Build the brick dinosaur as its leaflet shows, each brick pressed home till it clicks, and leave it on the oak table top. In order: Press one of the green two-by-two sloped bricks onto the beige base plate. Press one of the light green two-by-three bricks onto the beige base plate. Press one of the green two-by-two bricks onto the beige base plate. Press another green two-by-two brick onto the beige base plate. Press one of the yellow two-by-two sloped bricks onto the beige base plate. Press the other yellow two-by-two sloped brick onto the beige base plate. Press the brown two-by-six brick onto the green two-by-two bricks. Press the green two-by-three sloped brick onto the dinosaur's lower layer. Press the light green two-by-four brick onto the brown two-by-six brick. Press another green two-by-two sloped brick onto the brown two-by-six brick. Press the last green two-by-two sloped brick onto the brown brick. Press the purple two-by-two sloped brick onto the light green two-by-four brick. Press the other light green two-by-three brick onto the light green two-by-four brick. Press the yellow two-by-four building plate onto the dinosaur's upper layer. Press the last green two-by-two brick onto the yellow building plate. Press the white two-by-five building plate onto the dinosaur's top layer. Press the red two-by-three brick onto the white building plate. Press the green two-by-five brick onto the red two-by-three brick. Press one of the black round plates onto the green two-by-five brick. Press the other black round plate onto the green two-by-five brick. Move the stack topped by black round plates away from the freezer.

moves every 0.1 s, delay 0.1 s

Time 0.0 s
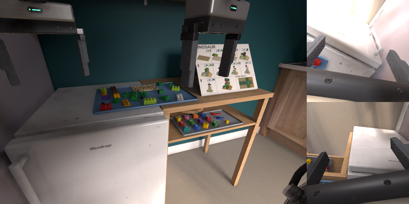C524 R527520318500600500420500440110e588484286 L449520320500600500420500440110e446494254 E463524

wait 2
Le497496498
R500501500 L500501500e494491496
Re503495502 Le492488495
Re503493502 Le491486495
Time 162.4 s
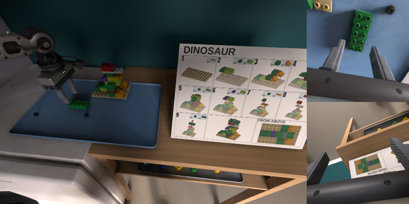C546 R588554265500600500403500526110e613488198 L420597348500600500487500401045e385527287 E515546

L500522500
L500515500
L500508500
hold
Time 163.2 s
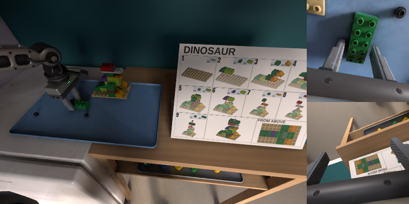C546 R588554265500600500403500526110e613488198 L420606348500600500487500401037e386529288 E515546

hold
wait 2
L500493500
L501484500
L506470503
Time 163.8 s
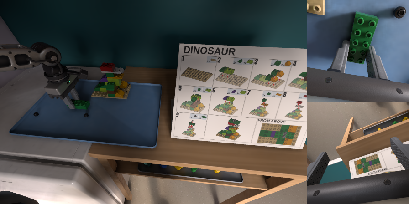C546 R588554265500600500403500526110e613488198 L420605348500600500487500401030e386529288 E515546

L511459507
L518452512
L522450515
L526451517499499500500e519479520
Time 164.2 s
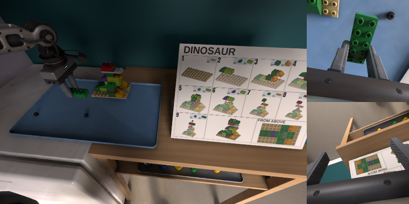C546 R588554265500600500403500526110e613488198 L425586352500600500487500401030e389524292 E515546

L529453519
L535461524
L540471527500499500500
L544482529
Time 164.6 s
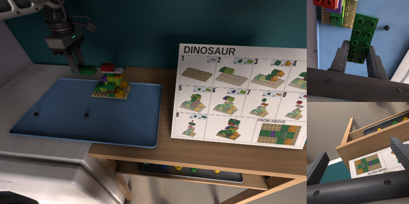C546 R588554265500600500403500526110e613488198 L439568361500600499488499401030e401515303 E515546

L543492528501499500500
L530506520
L516515511
L505514505
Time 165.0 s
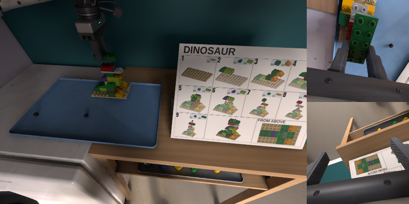C546 R588554265500600500403500526110e612488198 L453566370500600499489499401030e413514310 E515546

L501508502
L500503500
hold
hold
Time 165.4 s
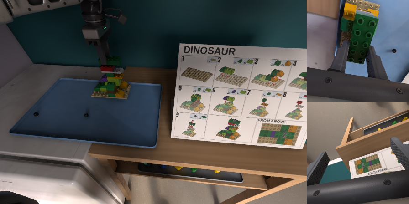C546 R588554265500600500403500526110e613488198 L455570372500600500489500401030e415515311 E515546

hold
L499503500
L499505500
L499505500
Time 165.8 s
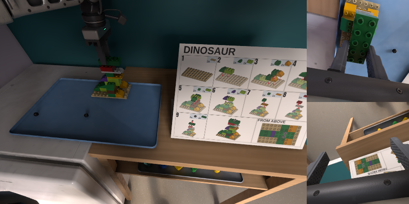C546 R588554265500600500403500526110e613488198 L454571372500600500489500401030e415516311 E515546

L500505500
L500507500
L500510499
L500514499
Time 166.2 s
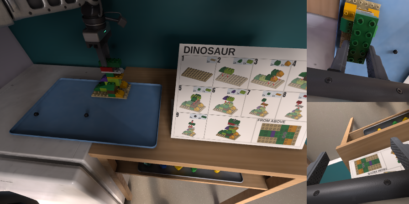C546 R588554265500600500403500526110e613488199 L454572372500600501489501401030e414517312 E515546

L500516499499500501500
L500515499
L500514500
L500508500
